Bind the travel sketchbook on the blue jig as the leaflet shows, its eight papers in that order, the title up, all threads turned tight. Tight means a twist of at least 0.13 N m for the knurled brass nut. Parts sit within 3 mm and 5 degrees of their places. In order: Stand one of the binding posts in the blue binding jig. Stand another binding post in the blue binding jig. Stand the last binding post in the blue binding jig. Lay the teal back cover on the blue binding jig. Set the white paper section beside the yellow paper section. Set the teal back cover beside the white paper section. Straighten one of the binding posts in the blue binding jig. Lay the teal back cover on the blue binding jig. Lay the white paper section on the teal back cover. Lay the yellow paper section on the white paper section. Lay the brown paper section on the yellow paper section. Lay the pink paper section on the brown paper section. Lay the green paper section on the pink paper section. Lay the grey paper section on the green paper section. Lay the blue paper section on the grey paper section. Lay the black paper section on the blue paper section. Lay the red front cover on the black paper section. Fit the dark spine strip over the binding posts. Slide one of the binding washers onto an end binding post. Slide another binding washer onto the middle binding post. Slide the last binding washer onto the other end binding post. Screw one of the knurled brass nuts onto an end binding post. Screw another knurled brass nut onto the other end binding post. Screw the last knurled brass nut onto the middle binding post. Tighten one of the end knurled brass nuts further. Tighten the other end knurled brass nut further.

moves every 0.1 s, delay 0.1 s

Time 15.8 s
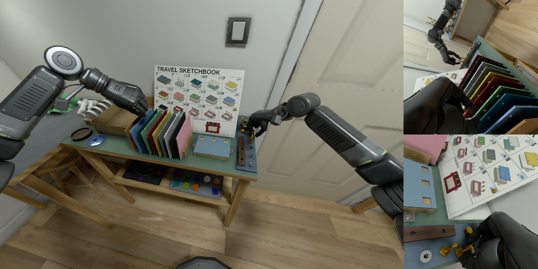C543 R560601361497600504438495578008t515530625i515562625m506544575r490541566l479539559e612572273 L444569353509590542402500521001t515465624i516442626m506457575r490460566l478461560e386557279 E504533

R500499499t500504500i500497500
Rt500506500i500495500
hold
Rt500502500i500498500
Rt500504499i501496499m500500498r500500499l500500499
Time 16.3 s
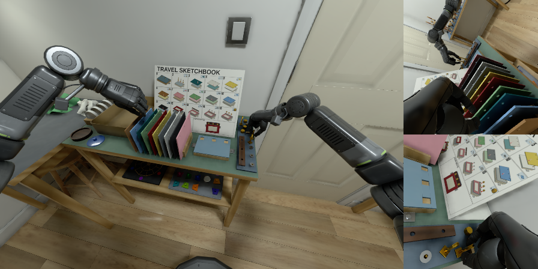C543 R560601361497600504438495578001t515535625i516558626m506543574r490541566l479539559e612572273 L444569353509590542402500521001t515465624i516442626m506457575r490460566l478461560e386557279 E504533

Rt500502500i500498500m500500499r500499500l500499500
R500498499t500503499i500497499r500500499
R498491498i500498499m500500498r500500498l500500499
R493483498501501501500t500503499i501496499m500500497l500501498
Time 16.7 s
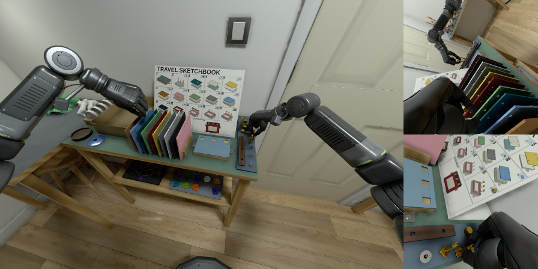C543 R560601361497600504438495578000t515537624i516556625m506543573r490540566l479539559e612572273 L444569353509590542402500521001t515465624i516442626m506457575r490460566l478461560e386557279 E504533

R477478496503502503500t500503499r500500497
R460479494506504504500m500500498r500501498l500501498e494497507
R447481492507505505500i500498499e490499509
R443483492508505506500m500500499e487502511
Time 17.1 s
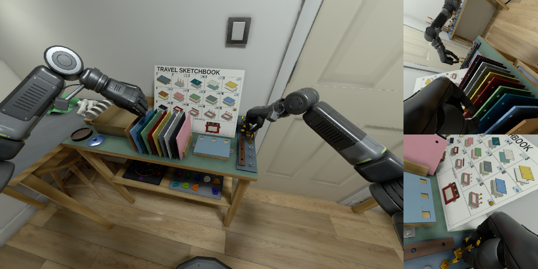C543 R552595360494600508440490580000t515538624i517555625m506544570r490540563l478540557e611571275 L444569353509590542402500521001t515465624i516442626m506457575r490460566l478461560e386557279 E504533

R442487492508505507500r500500499e482506512
R442492492508505507500
R443497492508505506500
R442501491508505506500
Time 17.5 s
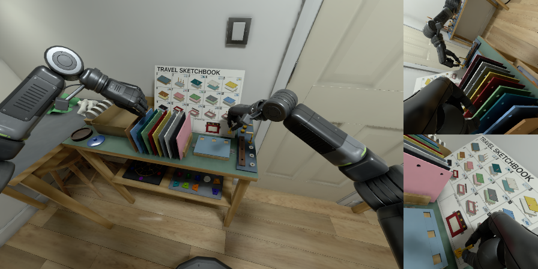C543 R530590358488597519447478582000t515538624i516556625m506544570r490541562l478540556e606572279 L444569353509590542402500521001t515465624i516442626m506457575r490460566l478461560e387557279 E504533

R444504492508505506500
R449507493507505506500
R463512495505503505500
R479515496503502503500
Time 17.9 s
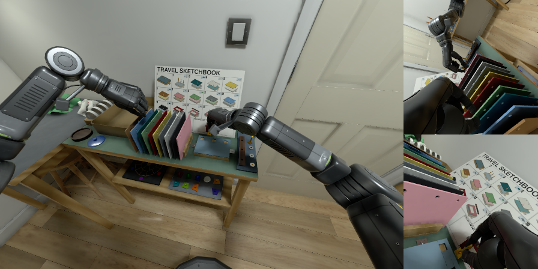C543 R509592355482594529455466582000t515538624i516556625m506544570r490541561l478540556e594579284 L444569353509590542402500521001t515465624i516442626m506457575r490460566l478461560e387557279 E504533

R493510498
hold
hold
hold
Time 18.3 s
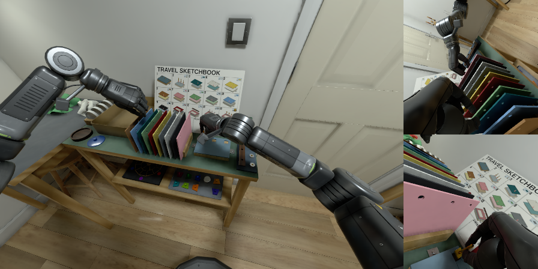C543 R503596355480593532457463582000t515538624i516556625m506544570r490541561l478540556e591583284 L444569353509590542402500521001t515465624i516442626m506457575r490460566l478461560e387557279 E504533

hold
R501499499
R502499499
hold
hold
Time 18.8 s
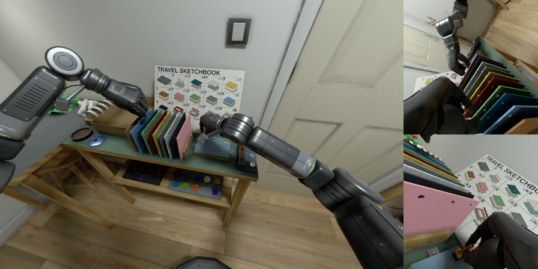C543 R503596355480593532457463582000t515538624i516556625m506544570r490541561l478540556e591583284 L444569353509590542402500521001t515465624i516442626m506457575r490460566l478461560e387557279 E504533

hold
R501500501497503501500
R501502503495506501500
R500503503495506501500
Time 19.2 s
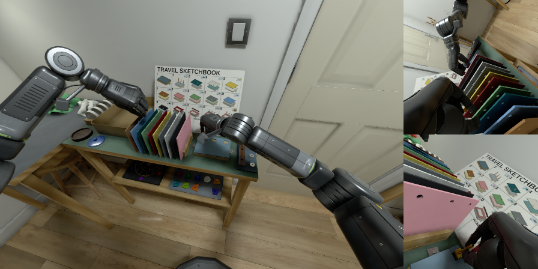C543 R503596355480593530459464584000t515538624i516556625m506544570r490541561l478540556e590583284 L444569353509590542402500521001t515465624i516442626m506457575r490460566l478461560e387557279 E504533

R501503501498503500500e498498503
R501501499
R502500497
R502499497
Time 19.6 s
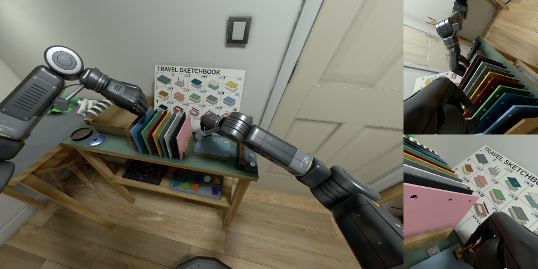C543 R503597355481594528462467587000t515538624i516556625m506544570r490541561l478540556e589583285 L444569353509590542402500521001t515465624i516442626m506457575r490460566l478461560e387557279 E504533

R502499497499500500500
R502499497
R502499498499500499500t501502500
R501499499497500498500t500501500i500499500
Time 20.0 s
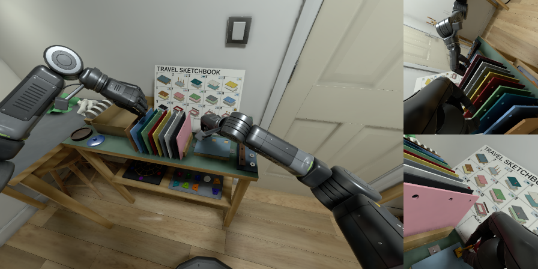C543 R504597355481594527462467587000t515538624i516556625m506544570r490541561l478540556e590583285 L444569353509590542402500521001t515465624i516442626m506457575r490460566l478461560e387557279 E504533

R500499501495500497500t500499500i500501500
R498499502493500495500i500502500
R497499504492500494500t500498500i500502500
R497498505491500494500t500497500i500503500
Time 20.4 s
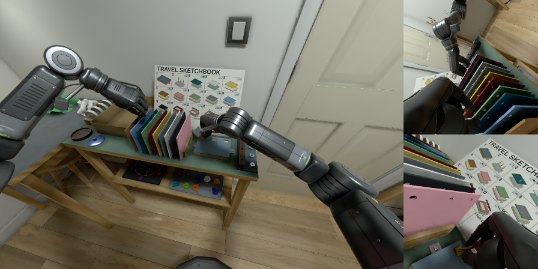C543 R503598355486597521461476589000t515537624i516557625m506544570r490541561l478540556e588580287 L444569353509590542402500521001t515465624i516442626m506457575r490460566l478461560e387557279 E504533

R497499505491500495500t500494500i499506500m500500501r500500501l500500501
R498499502494500497500m500500502r500500502l500500502
Rt500496500i499505500r500499503l501499503
Rm500500502r500500502
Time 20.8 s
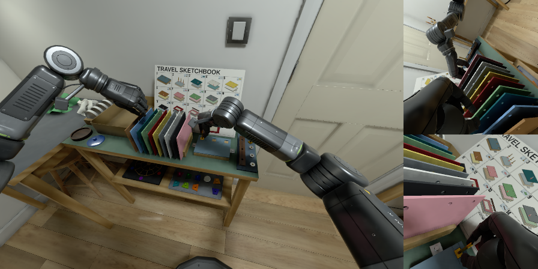C543 R502598356492599511460487591007t515531624i516562625m506544571r490541563l478540557e582576290 L444569353509590542402500521001t515465624i516442626m506457575r490460566l478461560e387557279 E504533

Rm500500502r500500502
Rm500500502r500500502
R501495499
R501488499m500500501
R501474499
R501459499
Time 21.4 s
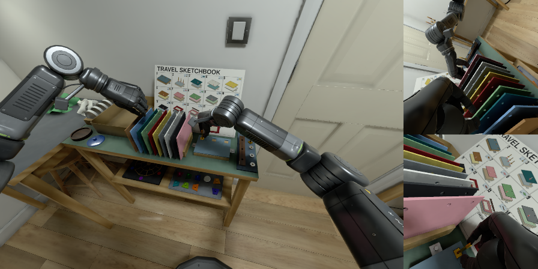C543 R503596356492599511460487591009t515530624i515564625m506544574r490540566l479539559e582575290 L444569353509590542402500521001t515465624i516442626m506457575r490460566l478461560e387557279 E504533

R509454499500503499500t500501500i500501500
R524462497499509499500t500503500i500498500m500500499r500500498l500500499e509477502
R541479497498515499500t500501500i500500501m499500500r499500500l500500501e520486496
R552495496498519499500t500502500i500499500r499500500l500500501e527496491
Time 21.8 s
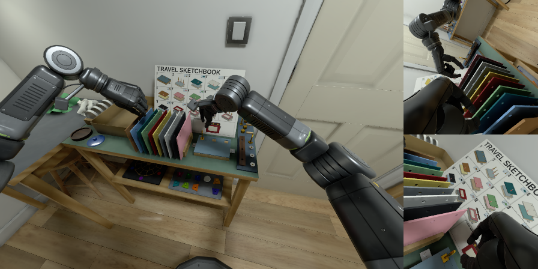C543 R506582356493599511464487592008t515531624i515564625m507544574r490540566l479539559e583567292 L444569353509590542402500521001t515465624i516442626m506457575r490460566l478461560e387557279 E504533

R556507496498521499500t500503499i500497499m500500499r500500499l500500499e528504488
R557511496498522499500t500499500i500499500m500500501r501500500l501500500e528506486
R557511497497522499500e527505485
R557511496497522499500m500500501r500500501l500500501e525504485
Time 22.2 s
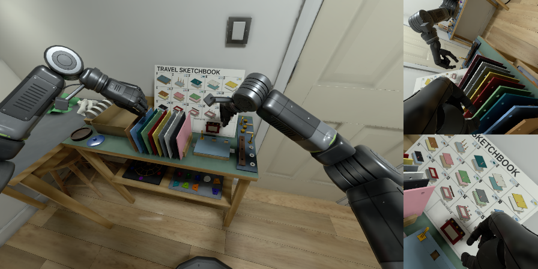C543 R526582355497599510489490599005t515533624i516562625m506544573r490540565l479539559e593567288 L444569353509590542402500521001t515465624i516442626m506457575r490460566l478461560e387557279 E504533

R555512496497521499500e523504485
R555511496498521499500i500499500e522504485
R547513497498518499500e518504487
R534515498499513499500
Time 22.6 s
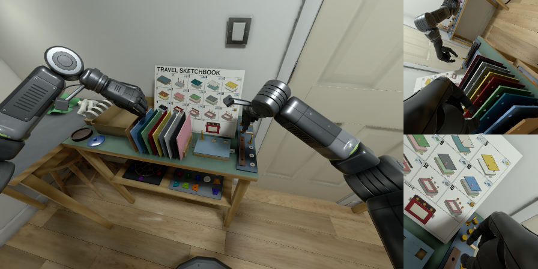C543 R547587354500600507517493598008t515531624i516563626m506543574r490540566l478539560e603569282 L444569353509590542402500521001t515465624i516442626m506457575r490460566l478461560e387557279 E504533

R519513498499507499500
R508507498
hold
hold
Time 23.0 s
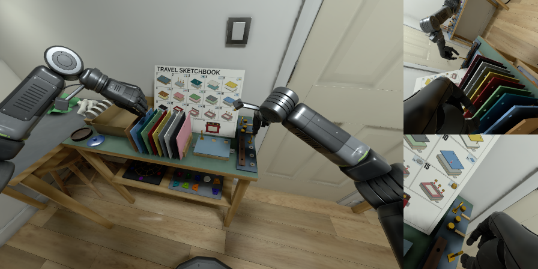C543 R556592354502600505529495596007t515531624i516563626m506543574r490540566l478539560e606571279 L444569353509590542402500521001t515465624i516442626m506457575r490460566l478461560e387557279 E504533

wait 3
R500498500
hold
hold
R500499499
hold
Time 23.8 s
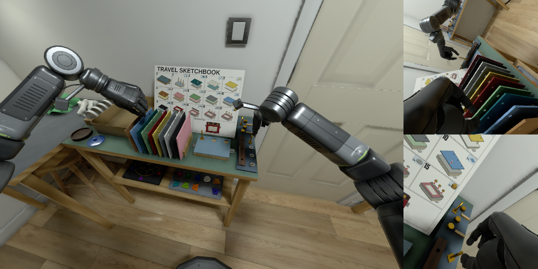C543 R556592354502600505529494596007t515531624i516562626m506543574r490540566l478539560e606570279 L444569353509590542402500521001t515465624i516442626m506457575r490460566l478461560e387557279 E504533

R500500498
R500506498
R501512497
R501516498
R501515498
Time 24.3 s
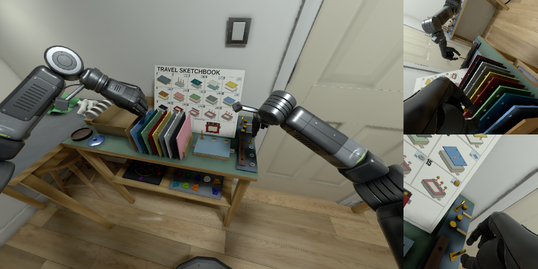C543 R556595353502600505529494596007t515531624i516562626m506543574r490540566l478539560e606572279 L444569353509590542402500521001t515465624i516442626m506457575r490460566l478461560e387557279 E504533

R500515499
R501513499t500502500i500497500
R500509499t500504500i500495500
Rt500504500i500494500
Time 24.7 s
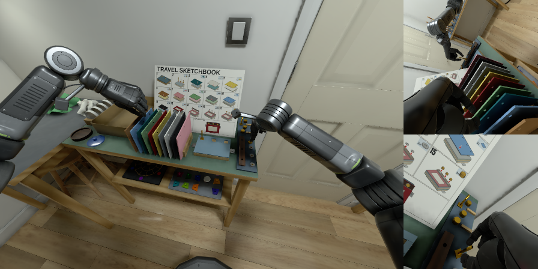C543 R556601353502600505529495596006t515532624i516561626m506544574r490540566l478539560e607575277 L444569353509590542402500521001t515465624i516442626m506457575r490460566l478461560e387557279 E504533

Rt500504500
Rt500501500
Rt500503499i501495498m500500498r500500499l501500499
R501497499t500501500i500499500m500501500r500500501l501500500
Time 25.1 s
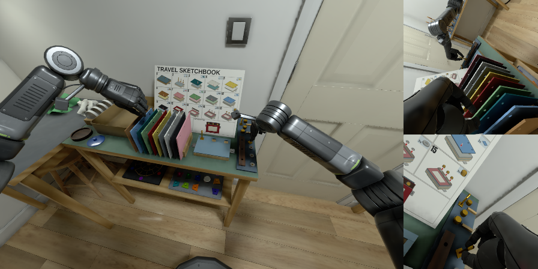C543 R556601353502600505529494596000t515536624i516556626m506544574r490540566l478539560e607575277 L444569353509590542402500521001t515465624i516442626m506457575r490460566l478461560e387557279 E504533

R500491499t500502499i500497499m500500499r500501500
R496485499501498500500t500503499m500500499r500500498l500500499
R484484498504490501500i500496499m500500497r500500497l500500498
R471487497507482501500m500500497r500500497l500500497
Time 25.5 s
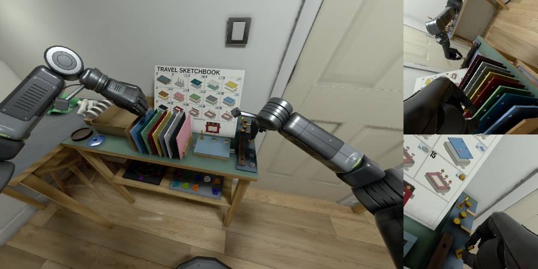C543 R555598353502600506527494596000t515536624i516555625m506544573r490540565l479539559e606574278 L444569353509590542402500521001t515465624i516442626m506457575r490460566l478461560e387557279 E504533

R463491496510477502500e500502499
R460493496510476502500r500501498
R460494496510475502500m500500499
R460494496510475502500
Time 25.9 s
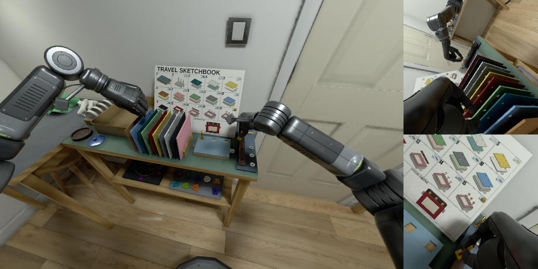C543 R541595353496598517499482598000t515536624i516554625m506544570r490541562l479539556e607575278 L444569353509590542402500521001t515465624i516442626m506457575r490460566l478461560e387557279 E504533

R460494497510476502500
R460494497510476502500
R462495497510477502500
R467497497509479502500e496502502
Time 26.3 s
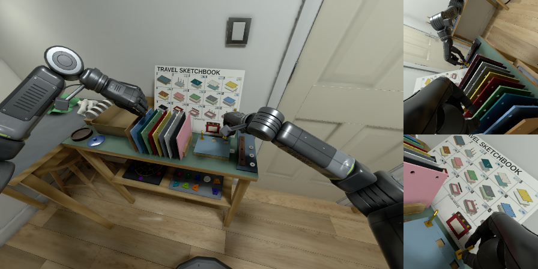C543 R525593352487595527468470590000t515536624i516554625m506544570r490541562l479539556e605577278 L444569353509590542402500521001t515465624i516442626m506457575r490460566l478461560e387557279 E504533

R476504498507484502500
R487509499504491501500
R496509499
hold
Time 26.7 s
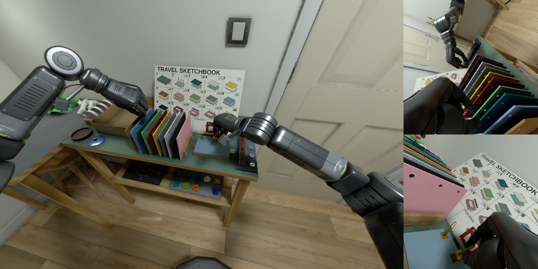C543 R516595352480593532453463580000t515536624i516554625m506544570r490541562l479539556e603579278 L444569353509590542402500521001t515465624i516442626m506457575r490460566l478461560e387557279 E504533

hold
R501499499
hold
R501500500500501501500
R500502502499502502500
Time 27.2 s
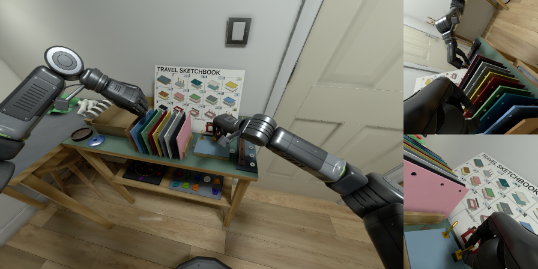C543 R516595352480593532453463580000t515536624i516554625m506544570r490541562l479539556e603579278 L444569353509590542402500521001t515465624i516442626m506457575r490460566l478461560e387557279 E504533

R500503502498502503500
R500504501
R501503499
R501501498
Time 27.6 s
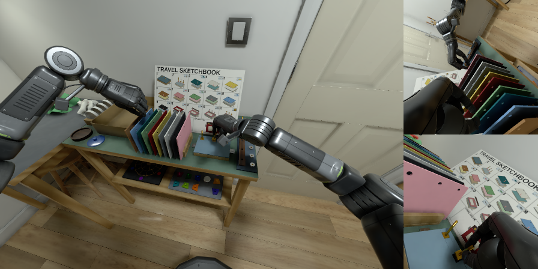C543 R516597353478593530456463582000t515536624i516554625m506544570r490541562l479539556e603581278 L444569353509590542402500521001t515465624i516442626m506457575r490460566l478461560e387557279 E504533

R502500497
R502499497
R502499497499501499500
R502499497
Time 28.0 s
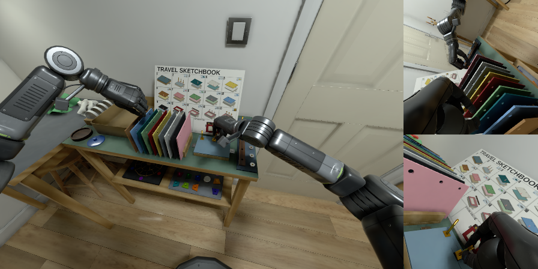C543 R516598353478593530456463582000t515536624i516554625m506544570r490541562l479539556e603581277 L444569353509590542402500521001t515465624i516442626m506457575r490460566l478461560e387557279 E504533

R501499498498500499500t500501500i500499500
R500499500496500498500t500501500i500499500
R499499502494500496500t500499500i500501500
R498499503492500495500t500498500i500502500
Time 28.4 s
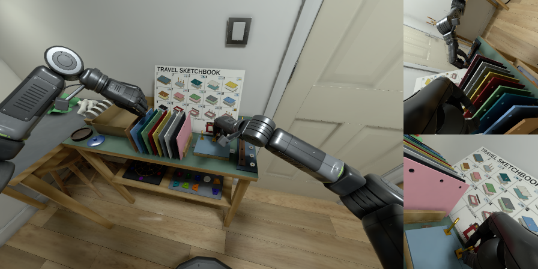C543 R516598352480594528456466583000t515536624i516555626m506544570r490541562l479539556e603580278 L444569353509590542402500521001t515465624i516442626m506457575r490460566l478461560e387557279 E504533

R497499504491500494500t500497500i500503500
R497498505491500494500t500497500i499503500
R497499504493500495500t500495500i499508500m500500502r500500502l500500501
Rt500497500l500500502
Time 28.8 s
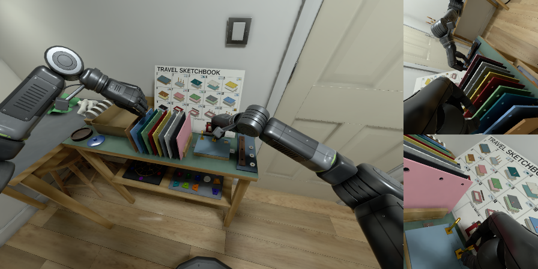C543 R516598354487598517454479586003t515533624i516557626m506544570r490541562l479539556e598576283 L444569353509590542402500521001t515465624i516442626m506457575r490460566l478461560e387557279 E504533

Rm500500502
Rt500499500m500500502r500500502l500500502
Rm500500502
hold
Rm500500501r500499501
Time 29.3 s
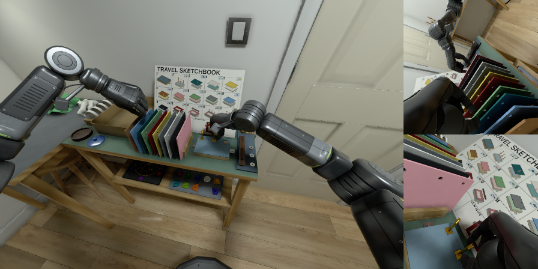C543 R515598354490598514453483587009t515530624i515564626m506544573r490541565l478539559e596574284 L444569353509590542402500521001t515465624i516442626m506457575r490460566l478461560e387557279 E504533

R501494499
R501487499
R507478501t500501500i500497499 L502501500
R520471504499502500500t501503500i501495499m500500498r500500498l501500499 L503506502499500501500
R536471509498504499500t500501500i500498499m500500501r499500500l501500500 L504509503
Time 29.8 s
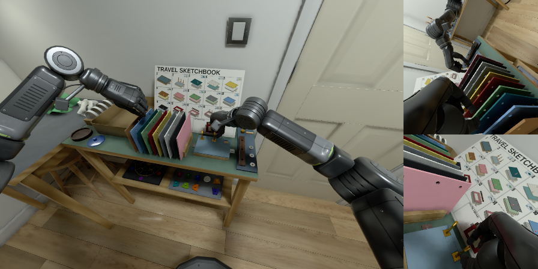C543 R516594354489598514453483587009t515530624i515564626m506544574r490540566l478539559e596573285 L444569353509590542402500521001t515465624i516442626m506457575r490460566l478461560e387557279 E504533

R548477513498505499500t500502500i500497500m500500499r500500499l500500499
R553485514498505498500t500499501i499502501m500500501r500500501l500500501e520486490 L502501500
R555487515498506499500m500500501e520487490
R556488516498507498500t500499500
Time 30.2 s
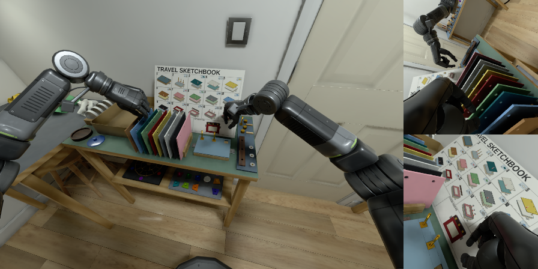C543 R531586359492599512458485590006t515532624i516561625m506544573r490540565l479539559e603567282 L445572354508591541402500521001t515465624i516442626m506457575r490460566l478461560e388558280 E504533

R555490517497507498500i500501500
R550493524497507498500
R540499533497508498500
R523509542497508498500
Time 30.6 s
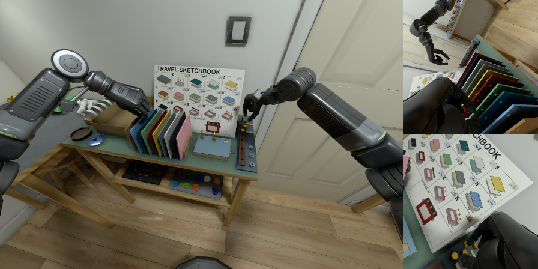C543 R552582366495599509466490594008t515531624i515563626m506544574r490540566l479539560e608563280 L445571354508591541402500521001t515465624i516442626m506457575r490460566l478461560e387558280 E504533

R504516546498508498500
R492522541498506498500
R490522530499505498500
R494517516
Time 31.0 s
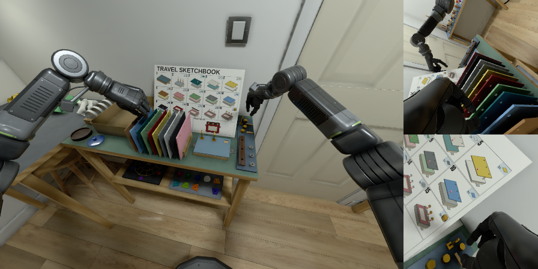C543 R557587382497600505475494597008t515531624i515563626m506544574r490540566l479539560e596561287 L445571354508591541402499521001t515465624i516442626m506457575r490460566l478461560e387558279 E504533

hold
hold
hold
hold
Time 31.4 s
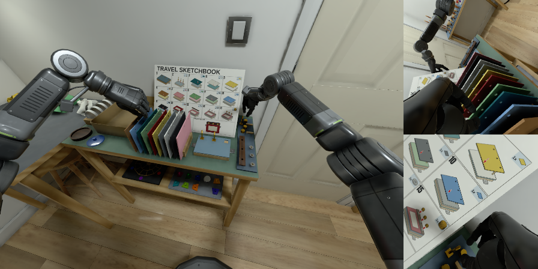C543 R555592386499600505477495597008t515531624i515563626m506544574r490540566l479539560e591562289 L445571354508591541402500521001t515465624i516442626m506457575r490460566l478461560e387557279 E504533

R495503500
R491507501
R492513500
R497516499
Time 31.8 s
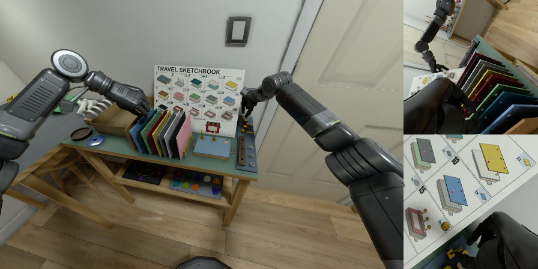C543 R554593387499600505477495597008t515531624i515563626m506544574r490540566l479539560e590562290 L445571354508591541402500521001t515465624i516442626m506457575r490460566l478461560e387558279 E504533

R501518499
R501516499e500505499
R500510499e500502499
hold
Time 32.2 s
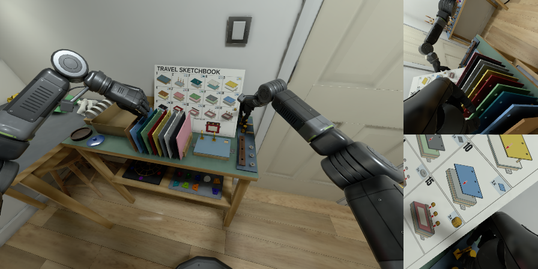C543 R553600387499600505477495597008t515531624i515563626m506544574r490540566l479539560e590565289 L445571354508591541402500521001t515465624i516442626m506457575r490460566l478461560e387558279 E504533

hold
Rt500502500i500497500
Rt500505500i501494500
hold
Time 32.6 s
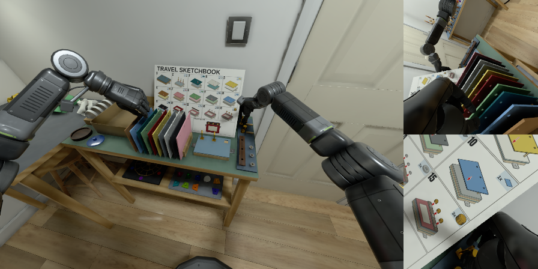C543 R553601387499600505477495597006t515532624i515561626m506544574r490540566l479539560e591565289 L445571354508591541402500521001t515465624i516442626m506457575r490460566l478461560e387557279 E504533

Rt500504500i500496500
Rt500501500i500497499
Rt500503499i500495498m500500498r500500499l500500499
R501497499t500499500i500499500m499500500r500500501l501500500
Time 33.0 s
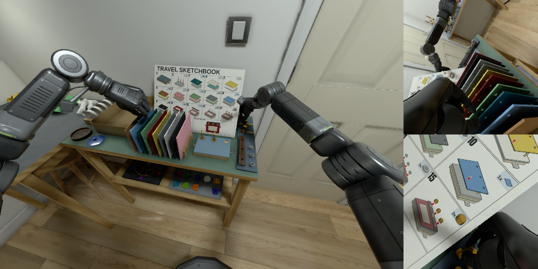C543 R553601387499600505477495597000t515536624i516556625m506544574r490540566l479539560e590565289 L445571354508591541402500521001t515465624i516442626m506457575r490460566l478461560e387558279 E504533

R501491498t500503499i500497499m500500499r500500499l500500499
R502484494501500500500m500500498r500501498l500500498
R507478480503500502500m500500497r500500497
R512476464505500503500m500500497r500500497l500500498
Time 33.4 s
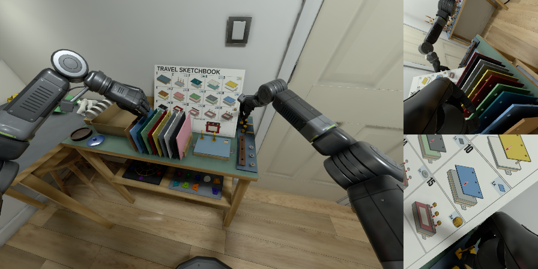C543 R553598386499600506477494597000t515536624i516554625m506544572r490540564l479539558e591565289 L445571354508591541402500521001t515465624i516442626m506457575r490460566l478461560e388557279 E504533

R510479452507501505500i500498500r500500498
R501483448508500506500m500500498l500501499
R485489450509500507500
R471495455509500506500
